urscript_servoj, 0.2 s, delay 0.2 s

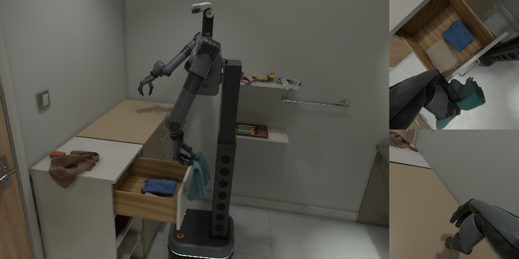R joints 48 105 -85 127 46 -17 46, 483 -346 1111, 0 1 -100, 94 34 1, 33, tips 17 22 123, 26 72 125, 6 72 125, -15 72 121. L joints 46 128 -117 114 -82 41 160, 59 500 1049, -81 6 -58, -57 5 82, 3, tips 11 -28 125, 23 -46 123, 6 -50 125, -13 -48 121. Torso joints 885. Base. Camera -30 1776 1735, 6 -92 -38, -99 -9 5
servoj([0.8454, 1.8406, -1.4922, 2.2187, 0.8074, -0.3018, 0.8069]) # right
rq_move(167) # right
set_thumb([0.017, 0.022, 0.123]) # right
set_index([0.026, 0.072, 0.125]) # right
set_middle([0.006, 0.072, 0.125]) # right
set_ring([-0.015, 0.072, 0.121]) # right
servoj([0.8059, 2.2310, -2.0361, 1.9866, -1.4253, 0.7121, 2.7935]) # left
rq_move(246) # left
set_thumb([0.011, -0.028, 0.125]) # left
set_index([0.023, -0.046, 0.123]) # left
set_middle([0.006, -0.050, 0.125]) # left
set_ring([-0.013, -0.048, 0.121]) # left
set_torso([0.885])
set_base([0.000, 0.000, 0.0000])

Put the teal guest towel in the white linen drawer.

servoj([0.8437, 1.8433, -1.4925, 2.2204, 0.8041, -0.2997, 0.8092]) # right
set_index([0.025, 0.072, 0.125]) # right
servoj([0.8169, 2.0079, -1.9929, 1.8720, -1.4173, 0.6956, 2.9264]) # left
rq_move(255) # left
set_thumb([0.019, -0.057, 0.115]) # left
set_index([0.023, -0.036, 0.119]) # left
set_middle([0.006, -0.043, 0.121]) # left
set_ring([-0.013, -0.047, 0.121]) # left
